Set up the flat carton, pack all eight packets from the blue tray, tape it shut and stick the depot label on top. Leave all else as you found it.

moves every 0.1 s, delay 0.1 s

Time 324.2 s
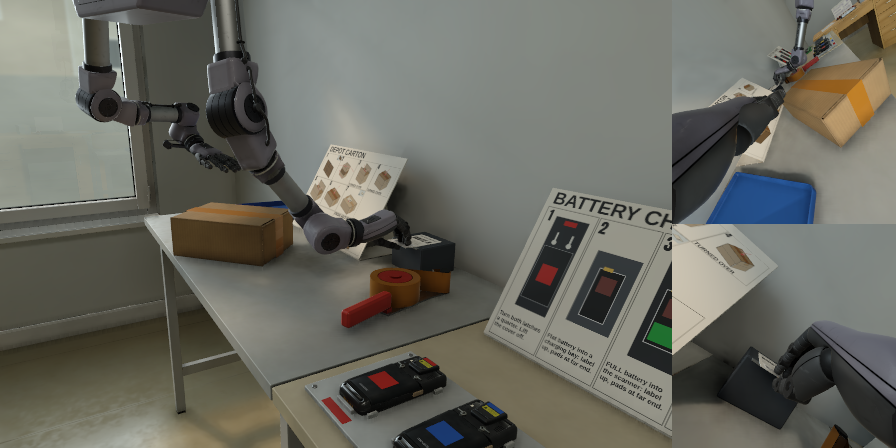C515 R540587532565566536558425532004t515535624i521553625m505555625r489551622l471551610e454509484 L400569632523596484421528555029t556396575i530358599m505347602r480356597l456378585e337506588

R481481489t501505499i500495498m500498499 Li500499498
R474469485t501505499i499494498l500499500 Li500498498
R477455486t500505499
R478449487t500506498i500495498m500498499 Li500499498
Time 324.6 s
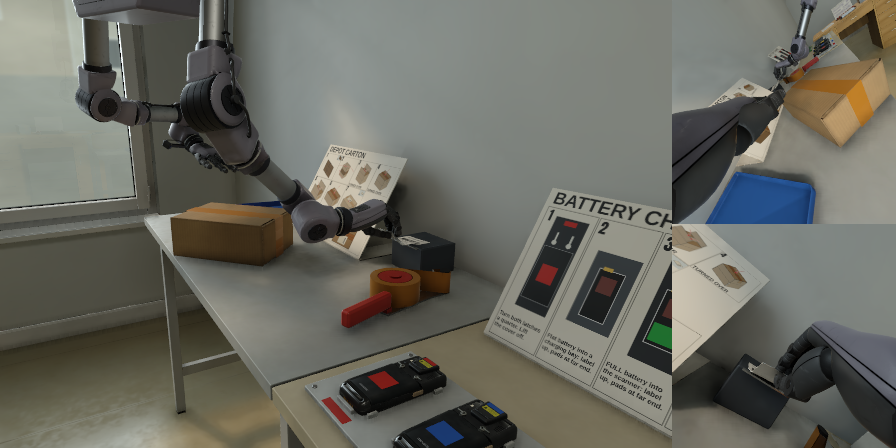C515 R532578528565567536559426532000t515539623i521551624m505553624r489550621l471550610e446505471 L400569631522596484421528555029t556396575i530358599m505347602r480356597l456378585e337506588

R484461492t501508497i500494498m500497499r500499500 Li500498498
R492482497t501509497
Rm500497499 Li500499498
R501499501i499493498m500497499r500499500l500499500 Li500498498
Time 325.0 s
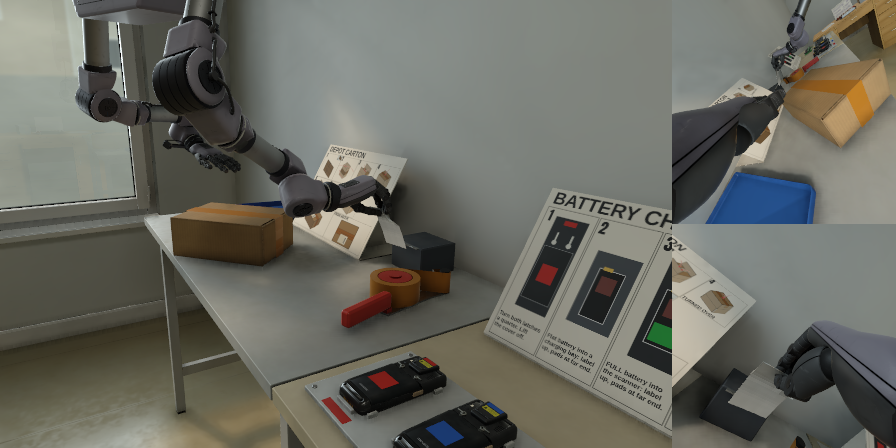C515 R527566525565567536559426533000t515540623i521551625m505553624r489549621l471550610e441496455 L400569632523596484421528555030t556396575i530357597m505347602r480356597l456378585e337506588

hold
R500499500m500496499 Li500499498
R502485509503497493500t501510497r500499499 L497503495500499500500i500498498
R505465519508493483500 L492506489500497500500
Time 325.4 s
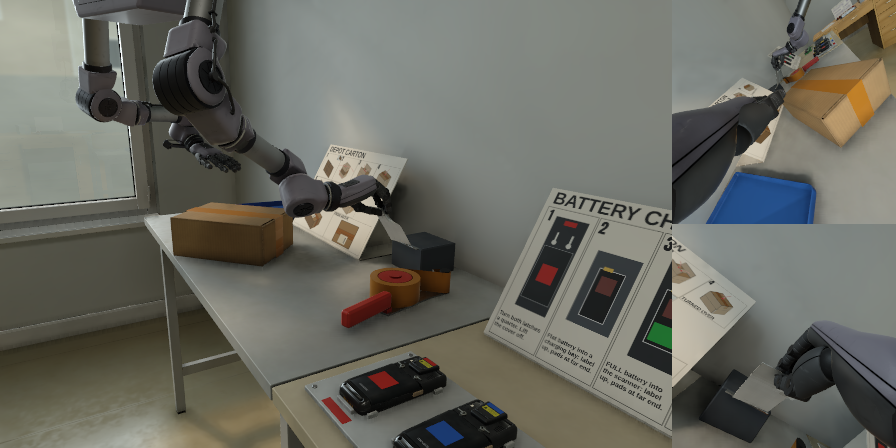C515 R527565525565566536558425532000t515539623i521550625m505552625r489548621l472549610e441496455 L400569631523596484421528555029t556396575i530358599m505347602r480356597l456378585e337506588

R501454529511490478500 L488509484500496499500i500499498
R493452534512487478500i499492497m500496498l500499500 L487510484500497499500i500498498
R484454538511484479500 L487510483500497499500
R477457538511481481500 L488508483500496500500i500499498
